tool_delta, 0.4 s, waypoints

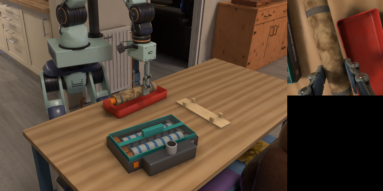R 0 487 1002, 1 100 -1, -64 1 77, 40. Base. Camera 611, 1 46 89, 100 -2 0

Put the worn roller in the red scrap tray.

R463576508499500496491 B500500500
